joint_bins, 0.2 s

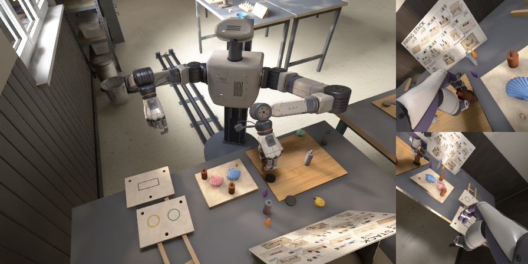R joints 96 55 -61 101 93 -86 12, 540 -230 203, 0 0 -100, 81 59 0, 35, tips 15 22 124, 24 72 125, 7 72 126, -10 40 66, -22 39 60. L joints 109 44 -96 110 68 -99 98, 558 215 94, 0 1 -100, -81 -59 -1, 19, tips 16 -30 124, 24 -64 125, 6 -64 125, -10 -43 56, -22 -42 51. Torso joints 471. Base. Camera 1163 163 878, -66 -25 -71, -27 96 -8

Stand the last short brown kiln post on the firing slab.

128 128 128 128 128 128 128 94 128 128 128 128 128 128 128 128 128 128 128 128 128 128 128 126 104 134 124 134 117 145 10 128 128 128 128 128 128 128 128 128 128 128 128 128 128 128 128 128 128 128
